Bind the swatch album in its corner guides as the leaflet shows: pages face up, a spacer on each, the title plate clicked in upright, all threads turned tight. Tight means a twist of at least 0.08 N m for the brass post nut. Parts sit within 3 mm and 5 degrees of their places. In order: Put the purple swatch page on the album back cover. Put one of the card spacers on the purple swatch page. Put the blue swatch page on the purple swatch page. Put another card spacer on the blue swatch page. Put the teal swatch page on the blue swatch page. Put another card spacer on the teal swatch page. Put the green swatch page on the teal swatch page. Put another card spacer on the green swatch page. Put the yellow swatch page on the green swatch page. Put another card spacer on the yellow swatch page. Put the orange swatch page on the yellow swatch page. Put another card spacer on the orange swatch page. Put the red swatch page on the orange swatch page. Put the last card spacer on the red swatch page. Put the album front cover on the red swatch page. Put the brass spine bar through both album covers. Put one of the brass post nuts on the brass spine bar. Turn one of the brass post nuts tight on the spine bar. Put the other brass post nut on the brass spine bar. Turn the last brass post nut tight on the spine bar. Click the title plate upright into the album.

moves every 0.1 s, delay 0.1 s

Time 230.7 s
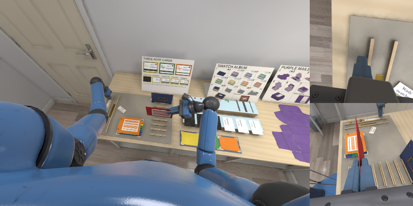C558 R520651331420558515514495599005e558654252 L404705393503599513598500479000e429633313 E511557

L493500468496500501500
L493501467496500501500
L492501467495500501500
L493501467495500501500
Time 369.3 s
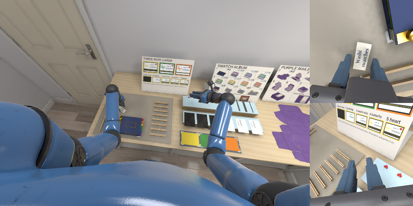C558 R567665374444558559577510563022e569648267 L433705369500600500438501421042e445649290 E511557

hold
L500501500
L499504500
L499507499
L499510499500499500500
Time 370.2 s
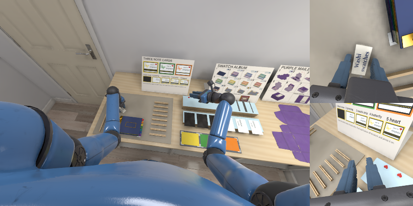C558 R567665374444558559577510563022e569648267 L433710369500600500439500421042e445649290 E511557

hold
L500500500500500500460
L500500500500500500460
L500500500500500500460
hold
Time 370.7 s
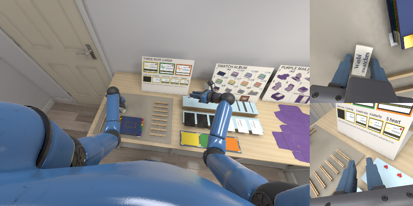C558 R567665374444558559577510563022e569648267 L433710369500600500439500421041e445649290 E511557

hold
L500499499500500500490
L500499499500500500490
L500500500500500500490
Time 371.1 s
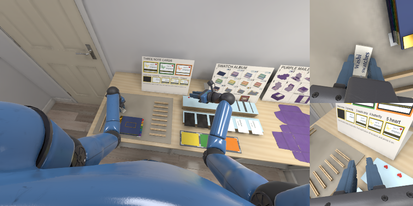C558 R567665374444558559577510563022e569648267 L433710369500600500439500421031e445649290 E511557

hold
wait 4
L500496500
L500491500
L500481499
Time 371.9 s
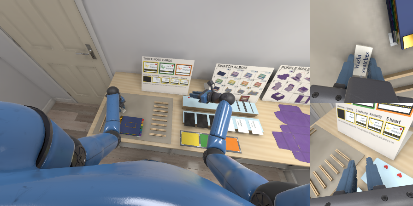C558 R567665374444558559577510563022e569648267 L433710369500600500439500421031e445649290 E511557

L501473498
L506471491500497500500
L512475482499493500500
L519485471499488500500
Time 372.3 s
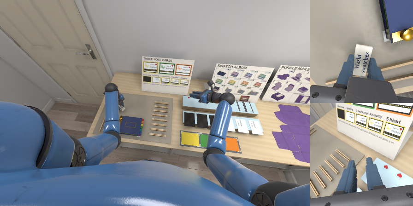C558 R567665374444558559577510563022e569648267 L434699367500600501440501420031e445649288 E511557

L525495462500484500500
L528499456500483500500
L528500455499482500500
L528501456499482499500
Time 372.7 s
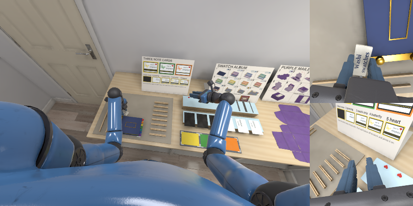C558 R567665374444558559577510563022e569648267 L444695352500600501459501409031e449654273 E511557

L527502459499483499500
L521505467499487500500
L514508477500491500500
L507509488
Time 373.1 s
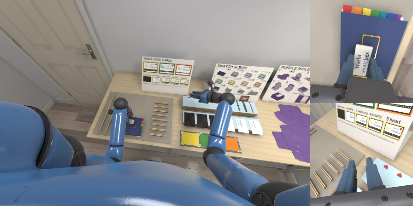C558 R567665374444558559577510563022e569648267 L455696334499600500482500402031e450655257 E511557

L502508496
hold
L500501501
hold
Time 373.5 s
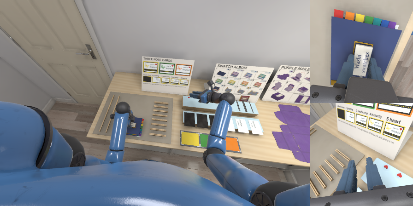C558 R567665374444558559577510563022e569648267 L457699331500600500486500401031e450655253 E511557

hold
hold
L500500500
L500501500
L500502500
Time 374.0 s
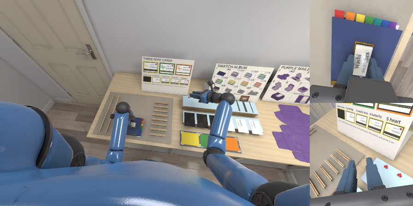C558 R567665374444558559577510563022e569648267 L457699331500600500486500401031e450655253 E511557

L500502500
L500503499
L500504499
L500504500
